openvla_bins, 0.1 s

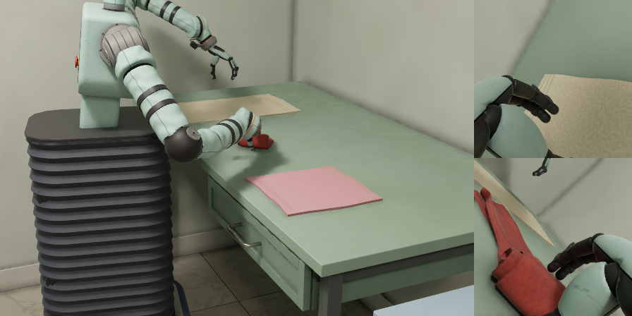R 52 -59 2017, 13 64 76, 21 -77 61, 54, tips 13 7 104, 17 73 105, 4 74 105. L -49 -296 2376, 0 94 33, -100 -3 9, 54, tips 13 -6 104, 18 -73 105, 3 -73 105. Base. Camera 1445, 0 -94 -33

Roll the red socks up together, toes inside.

128 128 129 128 128 128 143 128 129 128 128 126 128 128 127 128 128 128 128 128 128 128 171 128 128 128 128 128 128 128 128 128 128 128 128
